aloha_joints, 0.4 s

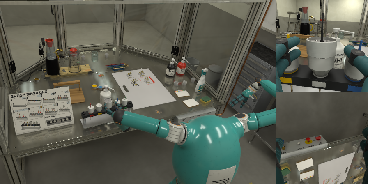R joints 74 132 -58 121 143 -83 -90, 243 -380 344, 5 41 -91, -20 90 39, 126, tips 0 -75 146, 12 74 147, -12 74 147. L joints 74 78 -117 98 -40 -79 -118, 565 500 183, 94 29 17, 29 -96 1, 73, tips 0 46 145, 12 -44 147, -12 -44 147. Torso joints 487. Base. Camera -808 781 1334, 77 -27 -58, -26 -96 11
[1.286, 1.353, -2.040, 1.717, -0.692, -1.386, -2.057, 0.58, 0.000, 0.046, 0.145, 0.012, -0.044, 0.147, -0.012, -0.044, 0.147, 1.285, 2.301, -1.013, 2.114, 2.503, -1.451, -1.568, 1.00, 0.000, -0.075, 0.146, 0.012, 0.074, 0.147, -0.012, 0.074, 0.147, 0.487, 0.000, 0.000, 0.000]

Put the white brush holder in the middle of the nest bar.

[1.305, 1.488, -2.046, 1.950, -0.728, -1.454, -2.149, 0.84, 0.000, 0.063, 0.146, 0.012, -0.066, 0.147, -0.012, -0.066, 0.147, 1.284, 2.301, -1.013, 2.114, 2.503, -1.451, -1.568, 1.00, 0.000, -0.075, 0.146, 0.012, 0.074, 0.147, -0.012, 0.074, 0.147, 0.487, 0.000, 0.000, 0.000]
